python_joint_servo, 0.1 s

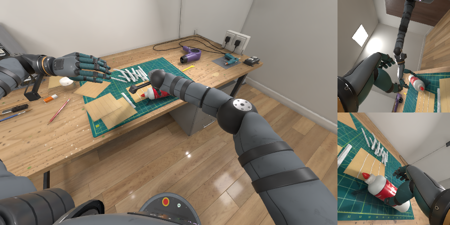R joints 88 -15 -96 48 -137 48 -131, 602 186 826, 37 -2 -93, 79 53 31, 76, tips 15 1 124, 21 92 126, 4 92 125, -13 92 121, -27 91 108. L joints 109 78 -112 62 -3 90 53, 444 340 956, 54 -59 -60, 25 79 -56, 70, tips 15 -4 124, 21 -89 125, 4 -90 125, -13 -90 122, -28 -91 108. Torso joints 574. Camera 130 20 1210, 62 13 -77, 21 -98 0
right.servo_j([1.533, -0.253, -1.671, 0.845, -2.385, 0.835, -2.294])
right.gripper.move(0.076)
right.move_thumb(0.015, 0.001, 0.124)
right.move_index(0.021, 0.092, 0.126)
right.move_middle(0.004, 0.092, 0.125)
right.move_ring(-0.013, 0.092, 0.121)
right.move_little(-0.027, 0.091, 0.108)
left.servo_j([1.897, 1.358, -1.951, 1.083, -0.058, 1.566, 0.923])
left.gripper.move(0.070)
left.move_thumb(0.015, -0.004, 0.124)
left.move_index(0.021, -0.089, 0.125)
left.move_middle(0.004, -0.090, 0.125)
left.move_ring(-0.013, -0.090, 0.122)
left.move_little(-0.028, -0.091, 0.108)
torso.move(0.574)

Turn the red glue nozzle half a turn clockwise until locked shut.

right.servo_j([1.619, -0.227, -1.622, 0.868, -2.288, 0.884, -2.374])
right.gripper.move(0.091)
right.move_thumb(0.015, -0.007, 0.124)
right.move_index(0.021, 0.100, 0.126)
right.move_middle(0.004, 0.099, 0.125)
right.move_ring(-0.012, 0.100, 0.121)
right.move_little(-0.027, 0.097, 0.106)
left.servo_j([1.896, 1.357, -1.951, 1.081, -0.058, 1.567, 0.923])
left.move_index(0.021, -0.090, 0.125)
left.move_middle(0.004, -0.089, 0.125)
left.move_little(-0.028, -0.092, 0.109)
